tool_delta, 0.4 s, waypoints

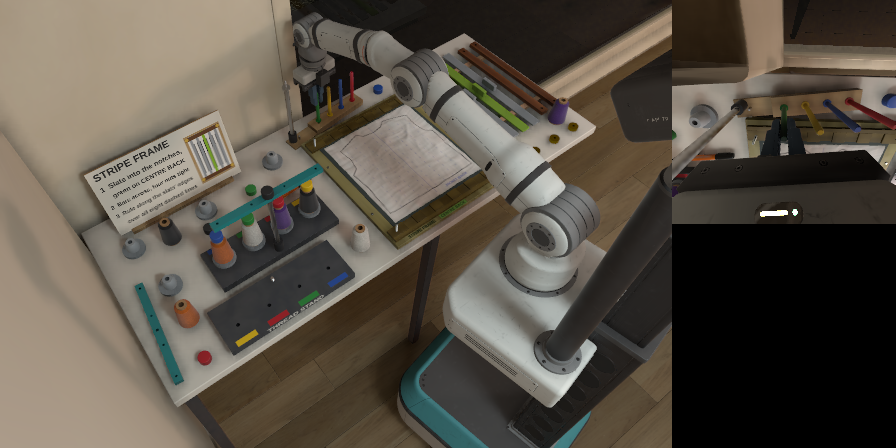R -92 1087 1194, 1 100 -1, 74 0 67, 9. Base. Camera 1998, -3 82 57, 100 4 0

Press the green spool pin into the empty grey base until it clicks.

R466481462500500499491
